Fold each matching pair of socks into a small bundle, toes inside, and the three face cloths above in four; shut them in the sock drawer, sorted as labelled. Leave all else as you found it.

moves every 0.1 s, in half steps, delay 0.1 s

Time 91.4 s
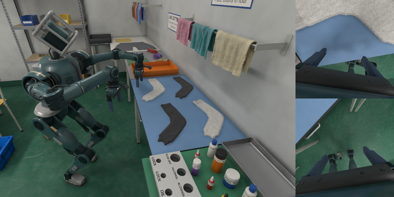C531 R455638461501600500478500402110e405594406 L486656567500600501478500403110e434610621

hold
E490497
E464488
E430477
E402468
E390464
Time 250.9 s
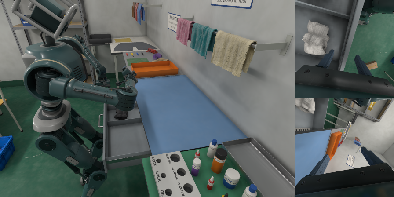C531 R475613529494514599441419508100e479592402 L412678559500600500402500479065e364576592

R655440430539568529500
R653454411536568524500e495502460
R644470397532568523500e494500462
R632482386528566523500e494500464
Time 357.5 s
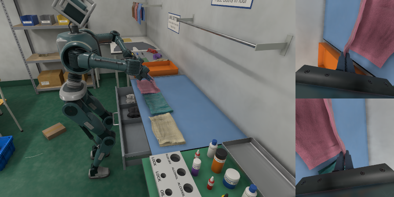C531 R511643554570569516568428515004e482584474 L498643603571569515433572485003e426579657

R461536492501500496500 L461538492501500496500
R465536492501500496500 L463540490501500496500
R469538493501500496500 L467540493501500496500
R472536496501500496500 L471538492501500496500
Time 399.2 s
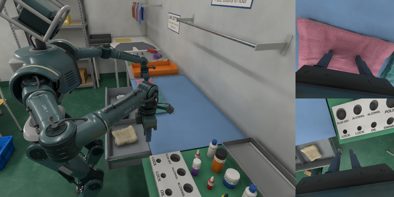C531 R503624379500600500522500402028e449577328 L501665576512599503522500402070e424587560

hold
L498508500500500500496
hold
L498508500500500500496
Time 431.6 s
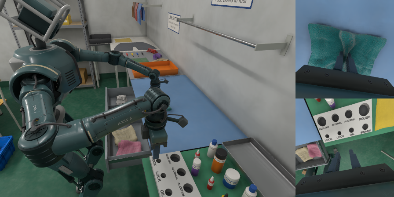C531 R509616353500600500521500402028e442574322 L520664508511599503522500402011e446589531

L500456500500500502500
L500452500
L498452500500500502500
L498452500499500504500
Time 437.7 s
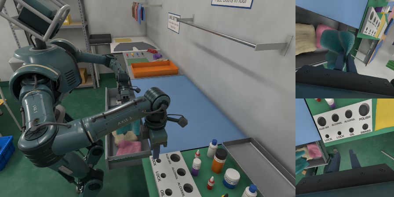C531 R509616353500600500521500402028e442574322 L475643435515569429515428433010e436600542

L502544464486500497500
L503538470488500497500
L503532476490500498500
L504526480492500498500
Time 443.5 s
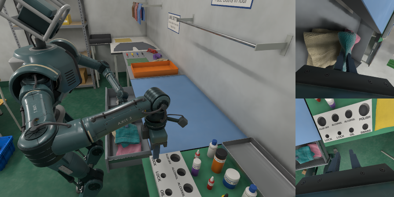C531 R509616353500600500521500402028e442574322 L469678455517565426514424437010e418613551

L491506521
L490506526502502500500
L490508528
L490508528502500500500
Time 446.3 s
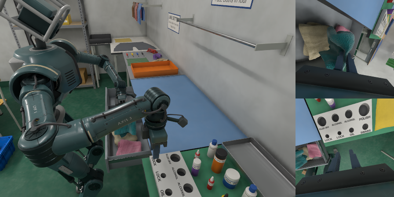C531 R509616353500600500521500402028e442574322 L467658454516567428515426435010e419604557

L510460445
L509462441496500499500e540494466
L510464439
L510468437
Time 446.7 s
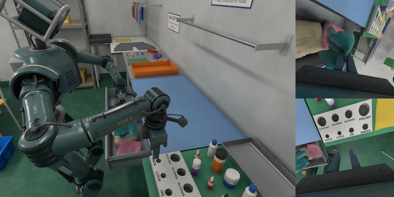C531 R509616353500600500521500402028e442574322 L469649441516566426514425436010e429603549

L511472435498500500500
L509476432
L509484432496500499500
L511490433
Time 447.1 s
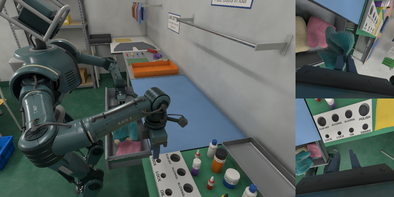C531 R509616353500600500521500402028e442574322 L471644427516565426514424437010e436604539

L511498431
L511500425498500500500e529506435
L512502419496500499500
L514504417
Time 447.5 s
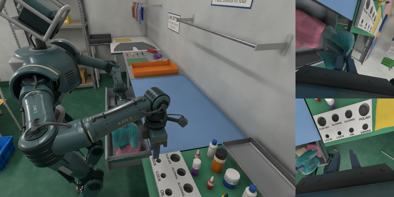C531 R509616353500600500521500402028e442574322 L473644414516564425514423437010e441606529

L513506417496500499500
L514506421
L511508433
L508512446e506502448
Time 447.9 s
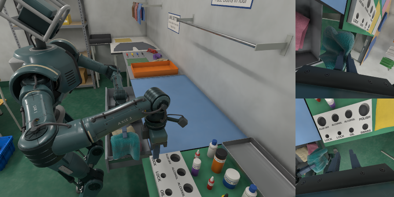C531 R509616353500600500521500402028e442574322 L476646397516563424513422439010e445608512

L506514464496500499500
L504516480
L502526492
L501536496
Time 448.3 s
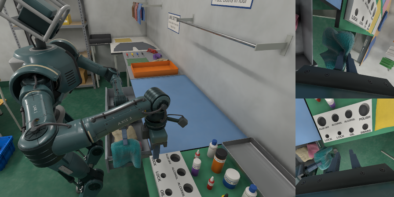C531 R509616353500600500521500402028e442574322 L477649390516562423513421440010e445609504

L500546498
L500548500
L500546500
L500542500e492512492
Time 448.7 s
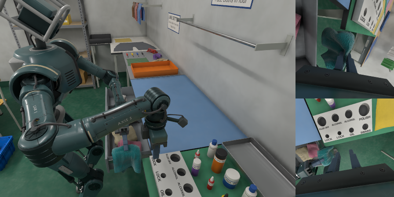C531 R509616353500600500521500402028e442574322 L477658390516562423513421440010e443613502

L500536500498498500500
L500530500
L500518500
hold
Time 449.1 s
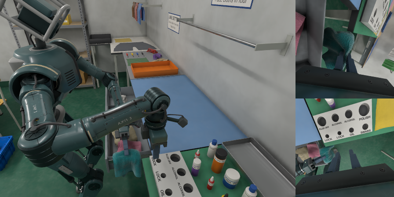C531 R509616353500600500521500402028e442574322 L477665390517561423513421440010e441616501

hold
hold
hold
hold
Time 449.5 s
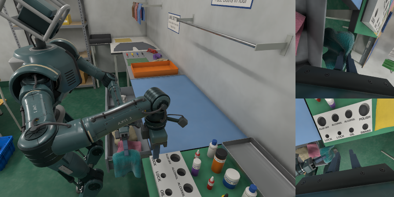C531 R509616353500600500521500402028e442574322 L477666390517561423514421440010e441616501

hold
hold
hold
hold
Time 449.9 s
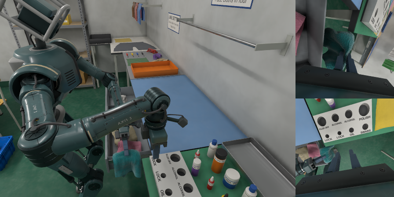C531 R509616353500600500521500402028e442574322 L477666390517561423513421440010e441616501

L499504506
L499506512
L498510520
L495510523
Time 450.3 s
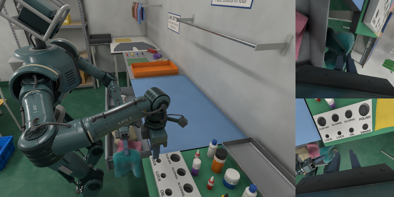C531 R509616353500600500521500402028e442574322 L477666391517561423513421440010e440617502

L494512527
L495512532
L495510534
L495508534
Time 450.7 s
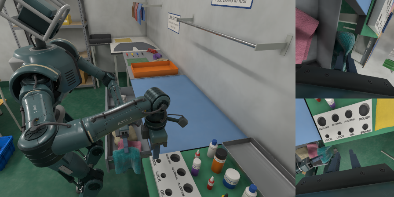C531 R509616353500600500521500402028e442574322 L476669397517561423514421440010e439618507

L495508532500502500500
L497506532e500494529
L496506534e499494531
L498506534e495496532
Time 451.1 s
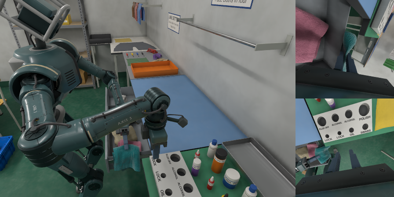C531 R509616353500600500521500402028e442574322 L475670404517562423513421440010e438618513

L497504532e493498529
L499502531e494498525
L499502524e495498521
L500500516e496496516
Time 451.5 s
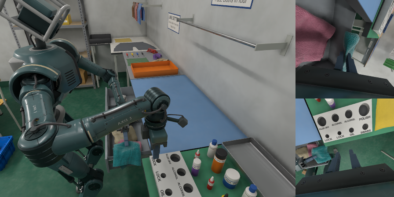C531 R509616353500600500521500402028e442574322 L475671411517562423513421440010e437617519

L500500508
L499500504
hold
hold
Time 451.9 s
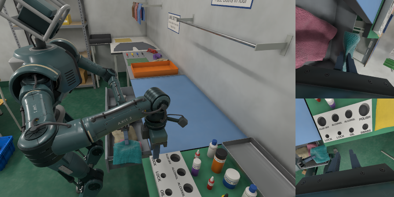C531 R509616353500600500521500402028e442574322 L475671413517562423513421440010e437617521

hold
hold
hold
hold
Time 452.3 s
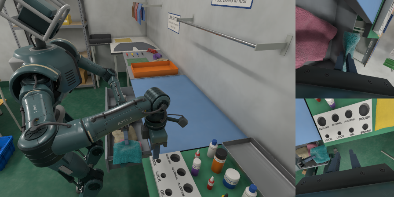C531 R509616353500600500521500402028e442574322 L474671413517562423513421440010e437617521

hold
hold
hold
hold
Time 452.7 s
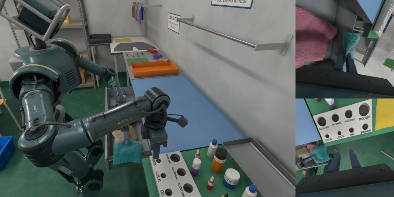C531 R509616353500600500521500402028e442574322 L474671413516562423513421440010e437617521

hold
hold
R486502499506500501507
R467506499512500503500
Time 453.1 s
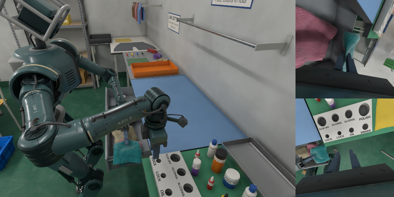C531 R509616353500600500521500402029e442574322 L474671413516562423513421440010e437617521

R451510497516500504500
R441514497520500504500
R431520497523500505500
R425526497527500506500
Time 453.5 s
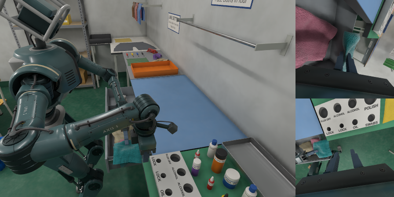C531 R498619352498599512521513403035e433574318 L474671413516562423513421440010e437617521

R424530499531500509500
R432536503533500509500
R446540511533500507500
R462544514535502508500
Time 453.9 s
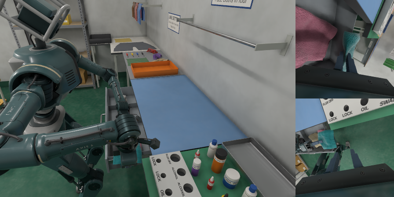C531 R484626353492594534520535408035e418572313 L474671413516562423513421440010e437617521

R475546519535502508500
R481552520538504506500
R485556521538504506500
R485562521538504506500
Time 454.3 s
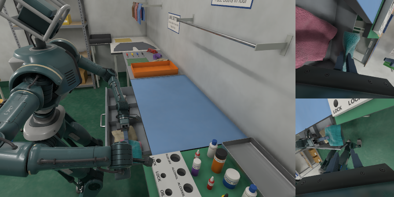C531 R478636357489581557516558420035e414571312 L475671413516562423513421440010e437617521

R486566526538504506500
R486570526538504506500
R486574528538504506500
R488574528536504506500
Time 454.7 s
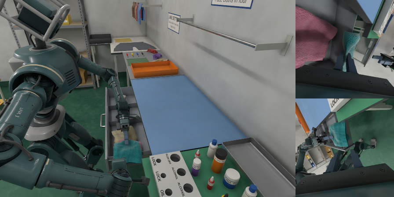C531 R476650362487562577511578439035e420574313 L474671413517562423513421440010e437617521

R491556521526502504500
R495534513516502502500
R498522510510502502500
R498520510508500502500e501530506
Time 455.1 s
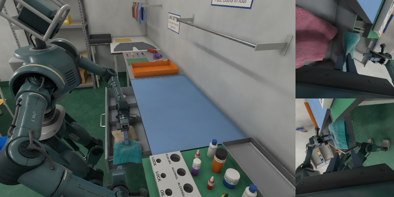C531 R474661366487548587508588453035e428581316 L474671413517562423513421440010e437617521

R496522509508500502500e497538503
R493526505510502502500e493540505
R496526507510502502500e498540508
R495534511514502503500e501552515
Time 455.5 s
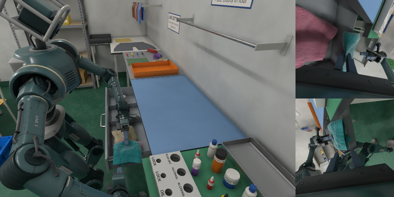C531 R474666367487541590506591459035e429590318 L475671413517562423513421440010e437617521

R494550519520502504500e501574525
R492550519520504502500
R495540515516502502500
R496524507510502502500
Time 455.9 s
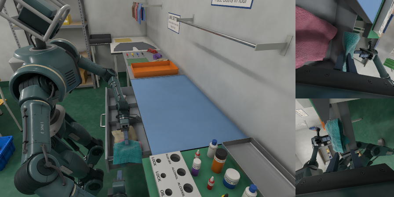C531 R473674370488530595504595470035e429601322 L474671413516562423513421440010e437617521

R499510504
hold
hold
hold
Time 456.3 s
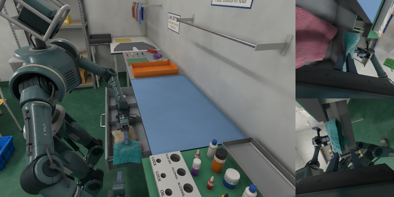C531 R472676371488527596503596473035e430606324 L474671413517562423513421440010e437617521

hold
hold
R502500498
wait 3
R501504506500500500497
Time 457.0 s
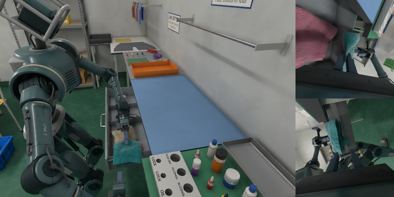C531 R473676371488527595503596473035e430606324 L474671413516562423513421440010e437617521

R503508513e495512505
R503510521e492520506
R505512524500500500497e492522508
R504514530e493522511
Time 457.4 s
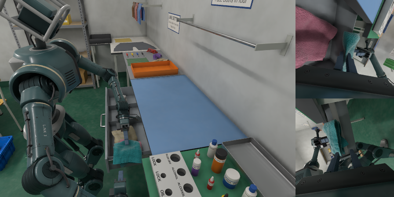C531 R473678374488527595503596473030e429608325 L474671413516562423513421440010e437617521

R503516533498500500497e493524511
R502516535e493524511
R501516533500500498497e493524511
R499514533e491524512
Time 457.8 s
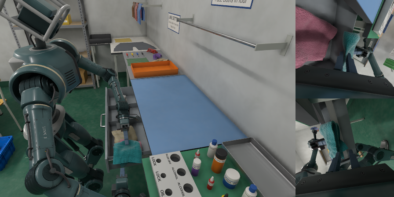C531 R474681381487528595503596472024e428613327 L474671413517562423513421440010e437617521

R498512534500500500497e489522512
R498510536e487522511
R496510536500500500497e487522511
R495510532e488520510
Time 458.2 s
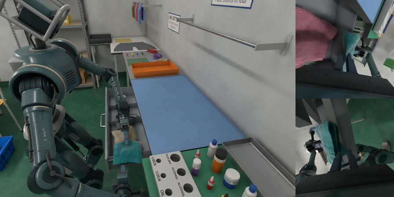C531 R474684388487527595504596473018e426617330 L474671413517562423513421440010e437617521

R495506530500500500497e492514508
R497506524e495510505
R498504518500500500497
R498502510
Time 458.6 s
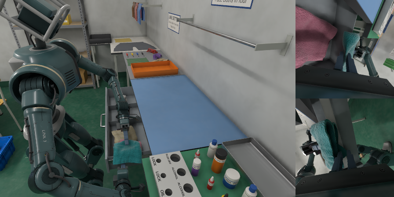C531 R473685394487528595504596473012e424621331 L474671413516562423513421440010e437617521

R500500502500500500497
hold
R500500500500500500497
hold
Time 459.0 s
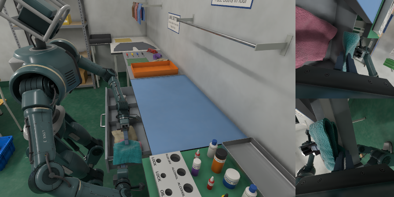C531 R473685394487528595504596473003e424621332 L474671413516562423513421440010e437617521

R500500500
hold
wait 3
R500500502
hold
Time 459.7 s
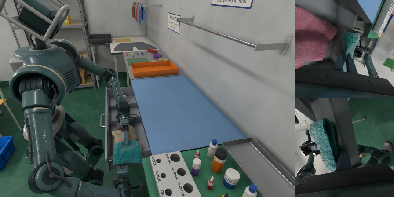C531 R473685394487527595504596473000e424621332 L474671413516562423513421440010e437617521

R499500504
hold
hold
hold
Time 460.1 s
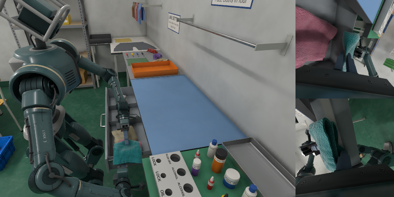C531 R473685395487527595504596473000e424621332 L474671413516562423513421440010e437617521

R498500500
R492498500
R488498499
R486498497
R486498497
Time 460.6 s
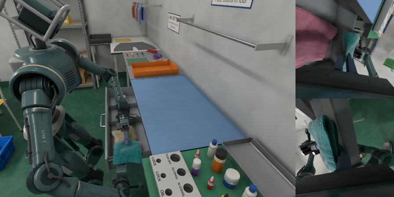C531 R471685395487527595504596473000e423621331 L474671413516562423513421440010e437617521

R488498499
R488498499
R486498499
R488498499
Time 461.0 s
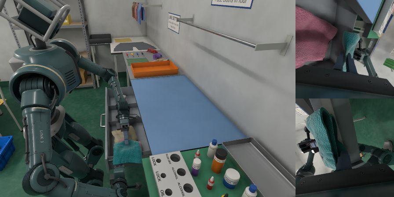C531 R469685395487528595504596473000e421620329 L474671413516562423513421440010e437617521

hold
hold
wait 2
R500500502
R501500504
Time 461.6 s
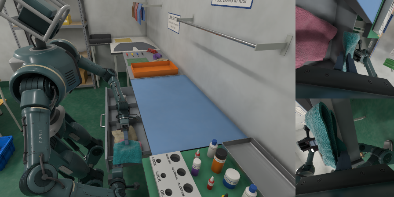C531 R467684395487527595504596473000e420619328 L474671413516562423513421440010e437617521

R501500506
R501498506
R499500506
R499500506
